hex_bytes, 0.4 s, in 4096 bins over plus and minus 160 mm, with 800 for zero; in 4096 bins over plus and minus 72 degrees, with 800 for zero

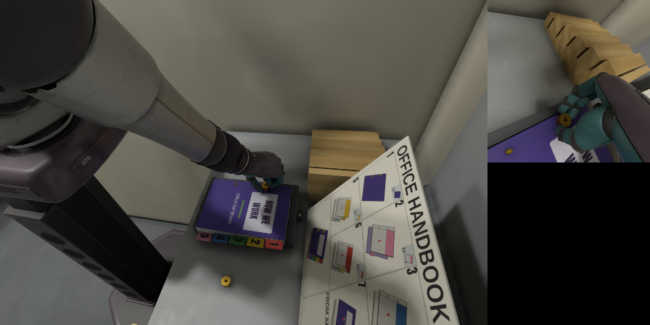R -15 523 413, 0 100 0, 91 0 42, 16, tips 15 30 125, 24 61 126, 7 61 126, -10 41 66, -21 39 60. Base. Camera 586, -10 72 68, 99 13 0

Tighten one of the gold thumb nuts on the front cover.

7FD7FF806800800800FFF80A8A27CE7EE7A87DF7F47AB7DB8008007E87FE8007E6800800800
